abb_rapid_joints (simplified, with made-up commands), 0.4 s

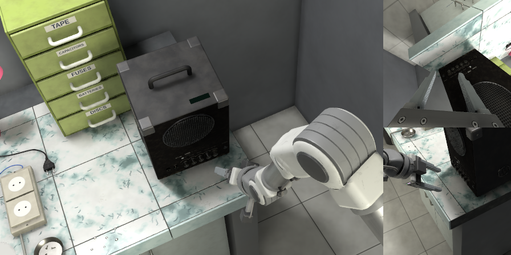R joints -23 42 -6 120 14 -24 41, 571 143 123, 68 7 -73, 40 80 45, 57. Torso joints 310. Camera -41 369 1192, 59 -14 -79, -39 -91 -12
MoveAbsJ [-23.5,41.7,-6.3,119.6,13.9,-23.7,40.8], v10, fine, tool0;
g_MoveTo 57.0;
Set_torso [309.8];

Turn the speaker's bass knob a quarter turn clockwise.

MoveAbsJ [-26.6,62.1,-1.3,109.8,27.0,-59.9,54.6], v300, fine, tool0;
g_MoveTo 52.0;
